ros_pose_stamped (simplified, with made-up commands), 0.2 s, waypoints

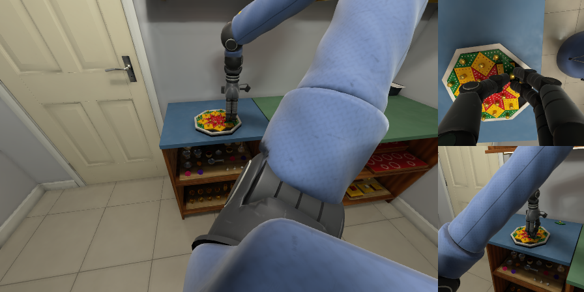R 368 -779 860, 1 -1 -100, -44 90 -1, 2, tips 0 -14 177, 15 13 179, -15 9 177. Base. Head -64 39. Camera 89 -84 1271, 34 -69 -63, -90 -44 0
pose: {position: {x: 0.3676, y: -0.7793, z: 0.8601}, orientation: {x: -0.224, y: 0.975, z: -0.004, w: 0.004}}
gripper: {position: 0.0022}
thumb: {thumb_x: 0.0000, thumb_y: -0.0137, thumb_z: 0.1765}
index: {index_x: 0.0152, index_y: 0.0132, index_z: 0.1788}
middle: {middle_x: -0.0152, middle_y: 0.0088, middle_z: 0.1771}
base: {forward: 0.0000, left: 0.0000, turn_left: 0.000}
head: {pan: -1.112, tilt: 0.680}

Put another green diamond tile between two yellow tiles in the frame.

pose: {position: {x: 0.3709, y: -0.7466, z: 0.8451}, orientation: {x: -0.241, y: 0.971, z: 0.001, w: 0.003}}
gripper: {position: 0.0000}
thumb: {thumb_x: 0.0000, thumb_y: -0.0102, thumb_z: 0.1751}
index: {index_x: 0.0152, index_y: 0.0094, index_z: 0.1779}
middle: {middle_x: -0.0152, middle_y: 0.0093, middle_z: 0.1780}
base: {forward: 0.0001, left: 0.0000, turn_left: 0.001}
head: {pan: -1.096, tilt: 0.680}
